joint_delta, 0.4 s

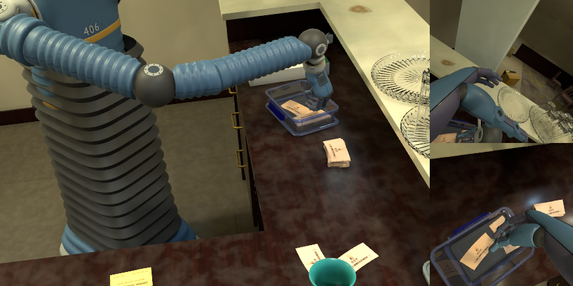R joints 78 -11 -86 60 -99 80 -98, 649 392 846, -63 27 -73, 75 -6 -66, 15, tips 15 27 144, 23 57 142, 6 57 142, -11 58 138. L joints 75 64 -52 134 -153 105 -24, 670 364 1257, 92 -18 -34, -14 -98 13, 116, tips 15 27 139, 23 -111 142, 6 -111 142, -11 -111 137. Torso joints 364. Camera 1545 -929 1755, -60 58 -55, 74 66 -11

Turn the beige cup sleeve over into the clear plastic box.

R566517500526562523511526t500486500i500513500m500514501r500514500 L499500499500499500501500 T501
